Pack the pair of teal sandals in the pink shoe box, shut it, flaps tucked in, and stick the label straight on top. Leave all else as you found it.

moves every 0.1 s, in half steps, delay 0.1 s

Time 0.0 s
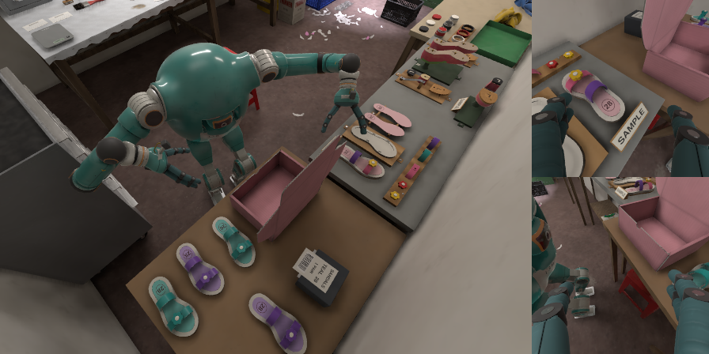C559 R445674363571567522534494406126t500425646i512574647m488574647e351688358 L583677407496565424401505509126t500575645i512426647m488426647e576680512

hold
R500494500e492488502 L500494500
R500482500e482464509 L500482500e499488498
R501468502e477442512 L500466500e499474498
R499456503e477430512 L500454500499500498500e500460500
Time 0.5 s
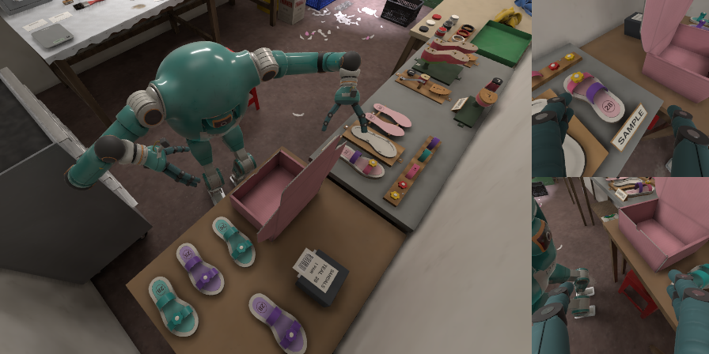C559 R445670363571567522534494406126t500425646i512574647m488574647e348680359 L583672407496565424401505509126t500575645i512426647m488426647e576676512

R498446501499500498500e479426508 L501446502e502452499
R500446500e485432505 L501446502e504454498
R500458500e491448504 L500458500e500462500
R500464500e495454507 L500464500e498464501
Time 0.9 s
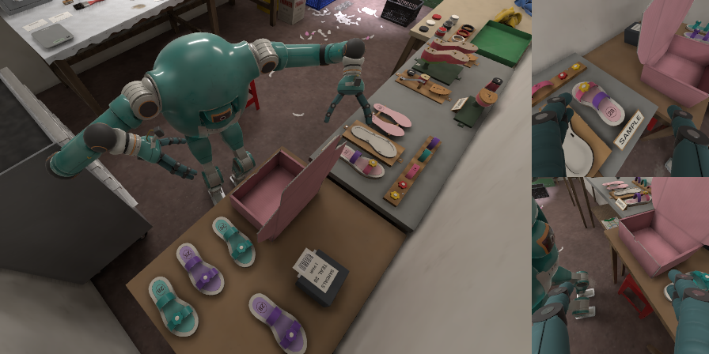C559 R445659363571567521534493406126t500425646i512574647m488574647e345666361 L583661407497565424401506509126t500575645i512426647m488426647e577666511

R500462500e493450508 L500462500e497460504
R500460500e491444509 L500458500e497456504
R500460500e491444509 L500462500e497456504
R500466500e490446512 L500466500e496458506
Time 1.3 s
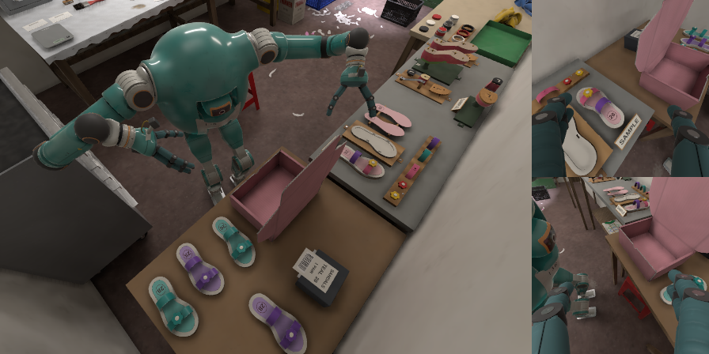C559 R445650363571567521534493406126t500425646i512574647m488574647e343654363 L583652407497564424401506509126t500575645i512426647m488426647e576657512

R502480499501500502500e489456514 L500482500e493464508
R501496497e492474511 L502498499501500502500e495480507
Le497494504
L500504500
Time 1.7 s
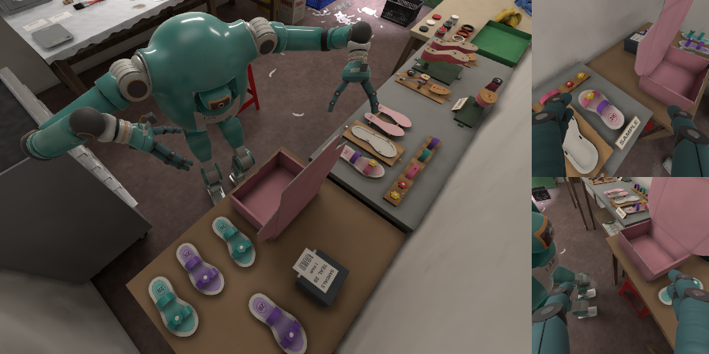C559 R445649363571567522535494406126t500425646i512574647m488574647e341648365 L583651407496565424401505509126t500575645i512426647m488426647e575652513

hold
hold
hold
B499496505
B498490513
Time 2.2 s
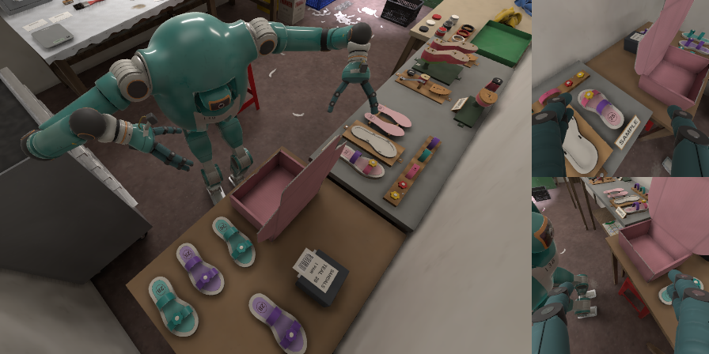C559 R445648363571567522535494406126t500425646i512574647m488574647e341648364 L583651407497565424400505509126t500575645i512426647m488426647e574652514

B497483522
B495476530
B494471537
B494468541
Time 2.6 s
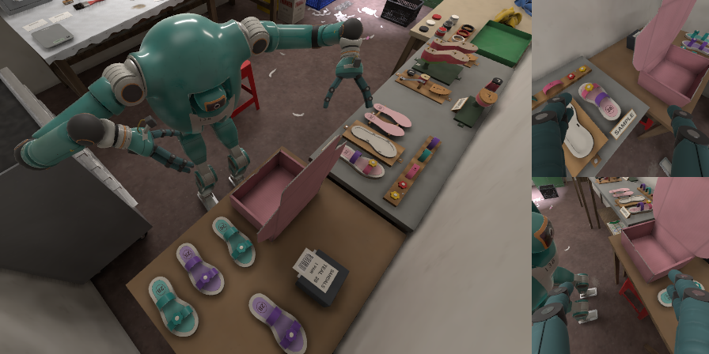C559 R444648360569567528543494410126t500425646i512574647m488574647e341648352 L578651416503565424400505500126t500575645i512426647m488426647e560652521

B494467542
B495467542
B495470539
B495473535
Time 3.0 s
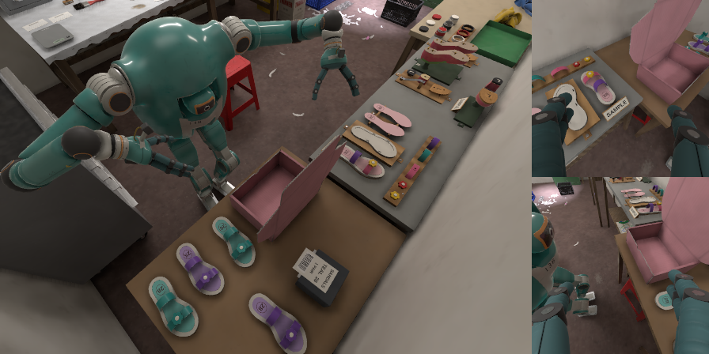C559 R444648355564567537554494416126t500425646i512574647m488574647e342648334 L569650428513565425401505487126t500575645i512426647m488426647e538652530

B496478528
B497484521
B498492511
hold
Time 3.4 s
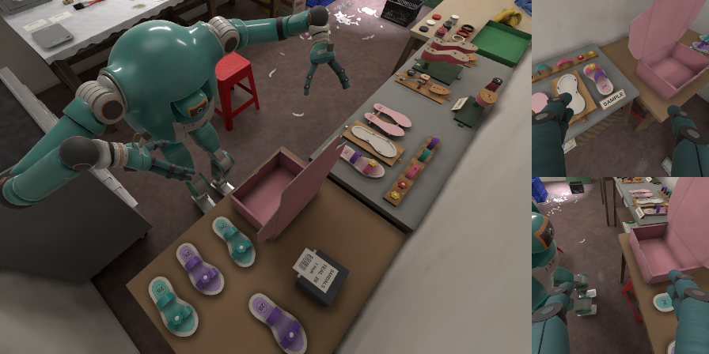C559 R443648353562567541560494420126t500425646i512574647m488574647e344648325 L563650433518565426402505481126t500575645i512426647m488426647e526652534

hold
hold
hold
hold
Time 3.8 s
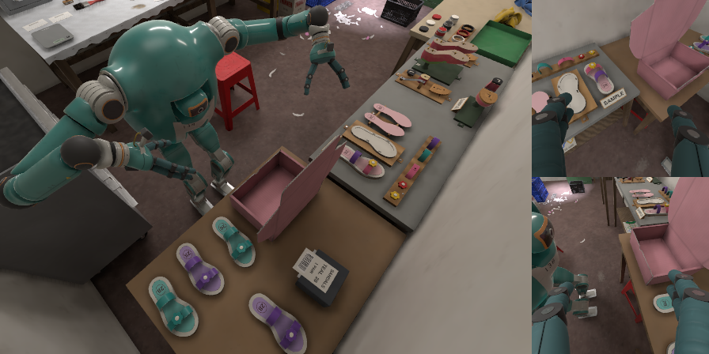C559 R444648353562567541559494420126t500425646i512574647m488574647e344648325 L564651433518565426402505481126t500575645i512426647m488426647e526652534

hold
hold
R504504496500506500500t500501500i500499500m500499500
R509510491501512502500t500503500i500497500m500497500
R514518484502520504500t500509503i500493502m500493502
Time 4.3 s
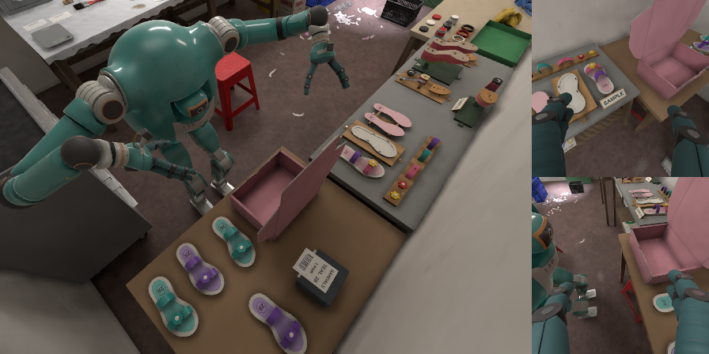C559 R444649352563567539557494418126t500426646i512573647m488573647e343647326 L564651433518565426402505481126t500575645i512426647m488426647e526652534

R520526477501530506500t500503500i500498500m500498500
R525530474501534506500t500506502i500495502m500495502
R527530473501536506500t500519503i500485503m500485503
R526530471501538506500t500501499i500498499m500498499
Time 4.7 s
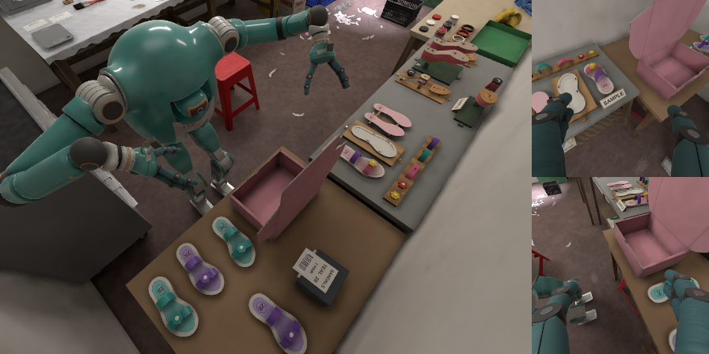C559 R449654347567569525538497407118t500433647i512567648m488567648e342643326 L564650433518565426402505481126t500575645i512426647m488426647e526652534

R528530471501538506500t500497497
R529530472503538505500t500494496i500504497m500504497
R527530473502538504500t500500498i500499498m500499498e519462488
R526530471500536504500t500504499i500497499m500497499e528468484
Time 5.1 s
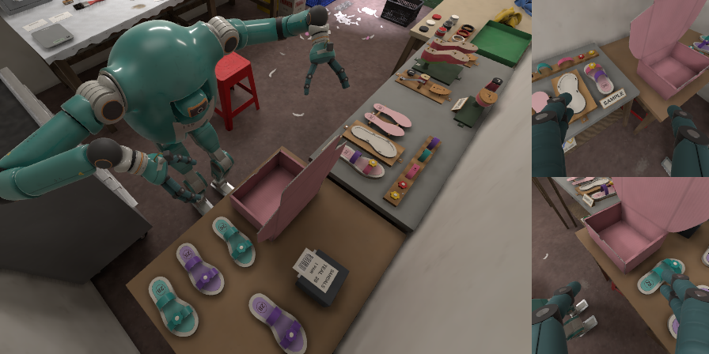C559 R455661340569572507510500400112t500435646i512564647m488564647e344634323 L564650433518565426402505481126t500575645i512426647m488426647e526652534

R528530471501536506500t500506500i500496500m500496500e539488476
R528530471503538505500i500495500m500495500e552516474
R528530471503538505500t500507500i500494500m500494500e556540474
R528530471501538506500t500501500i500495500m500495500
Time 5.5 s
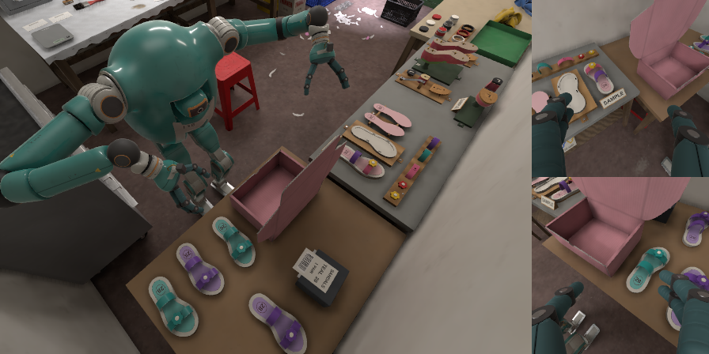C559 R461668333565575489482501402101t500441645i512559647m488559647e354636318 L564650433518565426402505481126t500575645i512426647m488426647e526652534

R529532472501538506500t500504500i500495500m500495500
R529530472501536506500t500506500i500494500m500494500
R529530472501536506500t500505500
R529530472501538506500t500507500i500494500m500494500
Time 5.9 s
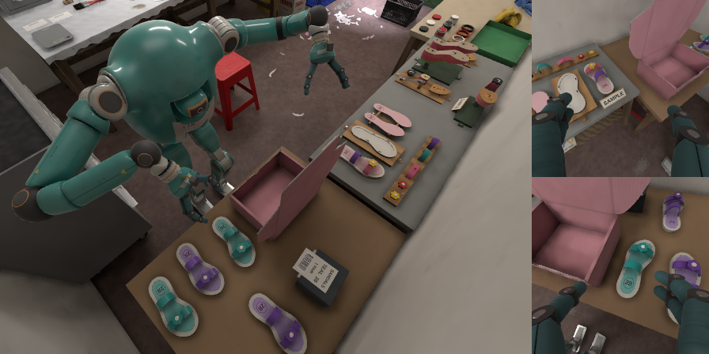C559 R467675327556578473456500410089t500447645i512553646m488553646e369647314 L564651433518565426402505481126t500575645i512426647m488426647e526652534

R529530472503538505500t500504500i500494500m500494500
R526530471503536505500t500506500i500494500m500494500
R525528474501532506500t500501500i500494500m500494500
R520520481500524504500t500501500
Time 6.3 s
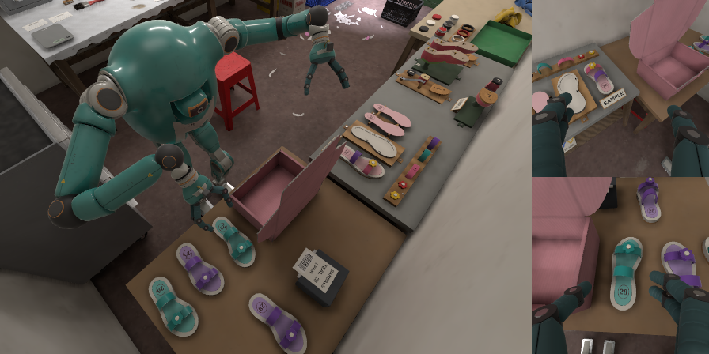C559 R473682320543581460433499426076t500453645i512546646m488546646e384655314 L564650433518565426402505481126t500575645i512426647m488426647e526652534

R513512489499514503500t500501500
R504506496501506502500t500503500
R502502499500502500500t500501500i500498500m500498500
Rt500508500i500493500m500493500
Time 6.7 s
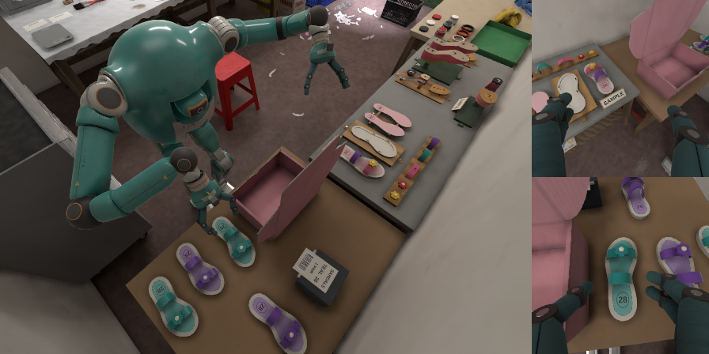C559 R475684318537582457426498433072t500454645i512543646m488543646e388657315 L564650433518565426402505481126t500575645i512426647m488426647e526652534

Rt500502500i500500501m500500501
Ri500502500m500502500
R501510497t500498500
R504524494
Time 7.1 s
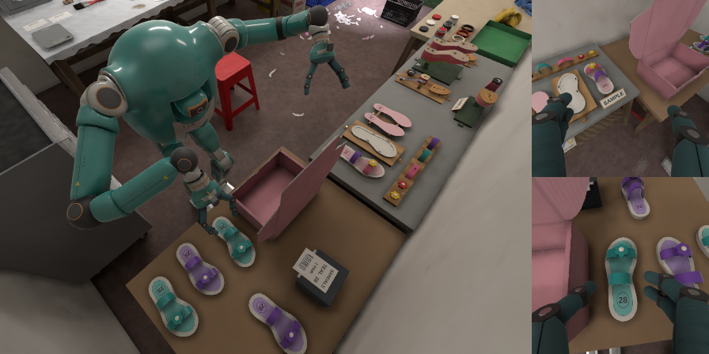C559 R476684318537582456426498433068t500457645i512542647m488542647e387657315 L564650433518565426402505481126t500575645i512426647m488426647e526652534

R507542492
R511554490502500499500
R511556490e495520507
R509552491t500501500i500499500m500499500e496516506
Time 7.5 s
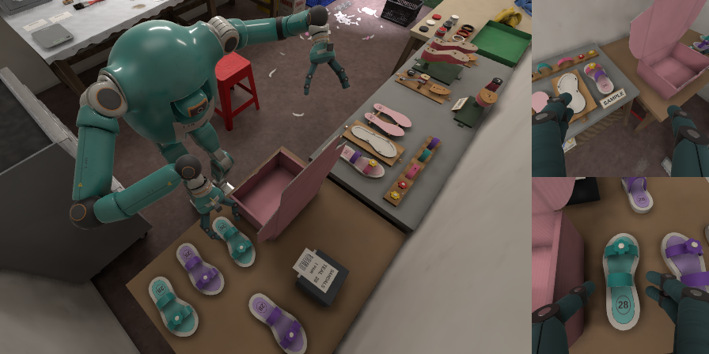C559 R477694316538582457426499433070t500456645i512543646m488543646e386662317 L564651433518565426402505481126t500575645i512426647m488426647e526652534

R505544493
R504536496t500504500i500496500m500496500
R503524496t500505500i500495500m500495500
R502512499t500505500i500495500m500495500e502516508
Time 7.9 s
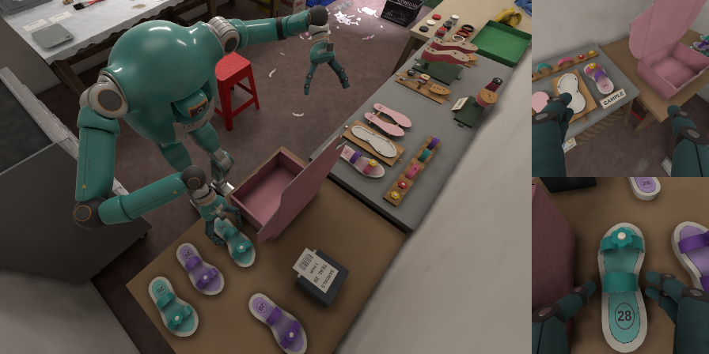C559 R479703314538582457426499433066t500458646i512541646m488541646e386665318 L564650433518565426402505481126t500575645i512426647m488426647e526652534

Rt500505500i500495500m500495500e502514508
Rt500505500i500495500m500495500
Rt500501500i500499500m500499500
Rt500504500i500498500m500497500
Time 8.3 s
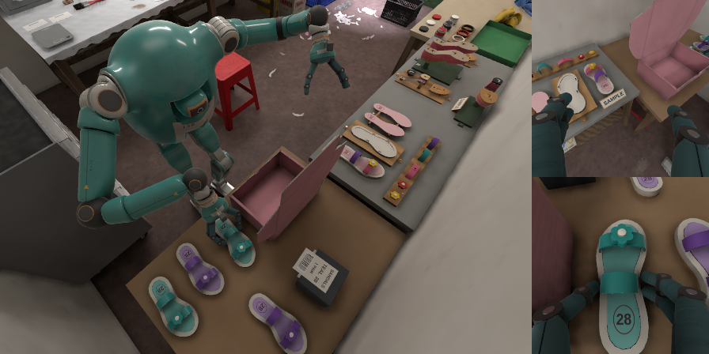C559 R479704315538582457426499433056t500463646i512535647m488537647e385667319 L564650433518565426402505481126t500575645i512426647m488426647e526652534

Rt500509498i500495499m500493499
Rt500512498i500492499m500490499
hold
Rt500512498i500492499m500487498
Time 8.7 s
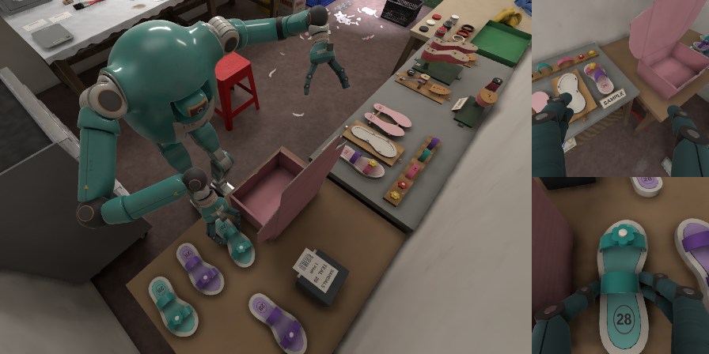C559 R479704315538582457426499433050t500467645i512531646m488537647e385667319 L564650433518565426402505481126t500575645i512426647m488426647e526652534

hold
R500498500m500487498
R500484500
R500464500
R500444500
R499432498
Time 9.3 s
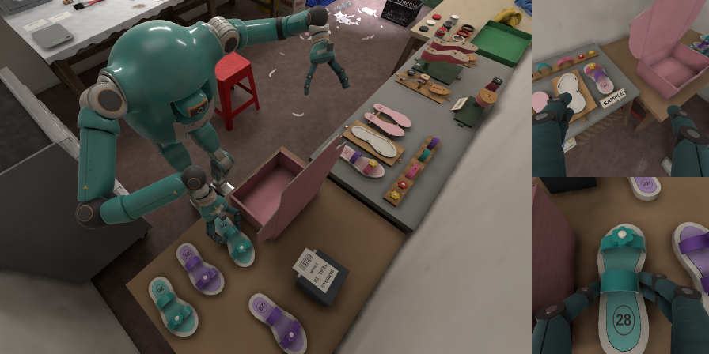C559 R479699315538582457426499433049t500467645i512530646m488536647e387664318 L564650433518565426402505481126t500575645i512426647m488426647e526652534

R500426500e517464485
R500432500e515464486
R499448498e513474491
R500468500e511484495
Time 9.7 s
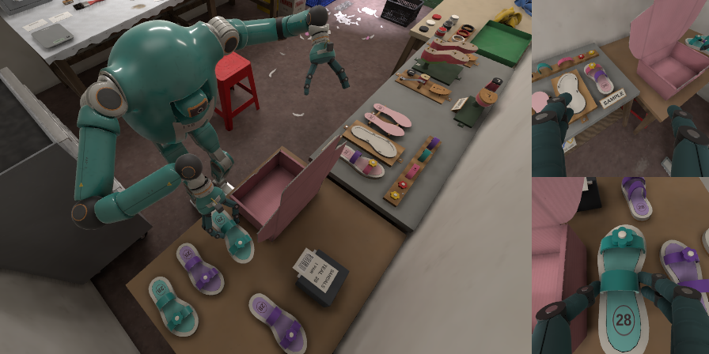C559 R479684314538582457426499433049t500467645i512530646m488536647e389658315 L564650433518565426402505481126t500575645i512426647m488426647e526652534

R500484500
hold
hold
hold
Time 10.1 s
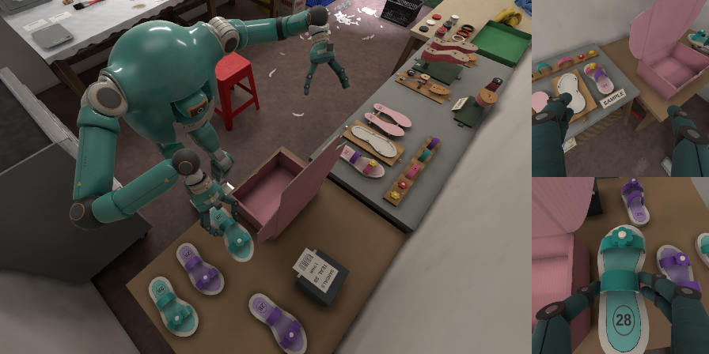C559 R478681314538582457426499433049t500467645i512530646m488536647e390657314 L564650433518565426402505481126t500575645i512426647m488426647e526652533

R499492503498492501500
R497482504496482500500
R496468504493466499500
R496464509490452498500
